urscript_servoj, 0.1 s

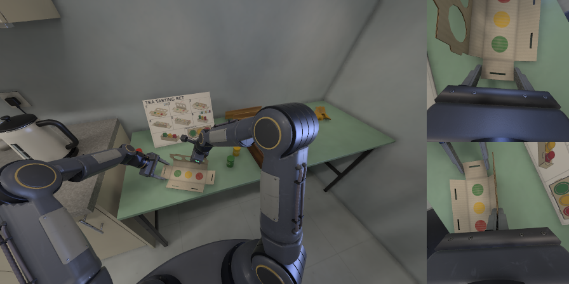R joints -29 33 -19 103 12 24 113, 537 -58 111, 39 32 -86, 88 -41 25, 2. L joints 9 49 12 82 7 48 54, 558 97 31, 3 -56 -83, -86 40 -31, 72. Torso joints 432. Camera 53 -23 671, 70 -21 -69, -29 -96 0
servoj([-0.5100, 0.5718, -0.3346, 1.7921, 0.2034, 0.4145, 1.9683]) # right
rq_move(251) # right
servoj([0.1610, 0.8571, 0.2092, 1.4343, 0.1237, 0.8400, 0.9370]) # left
rq_move(88) # left
set_torso([0.432])

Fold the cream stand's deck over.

servoj([-0.5734, 0.5782, -0.3768, 1.8629, 0.1676, 0.2759, 1.9801]) # right
rq_move(255) # right
servoj([0.1207, 0.8867, 0.1723, 1.3717, 0.1102, 0.9152, 1.0030]) # left
rq_move(114) # left
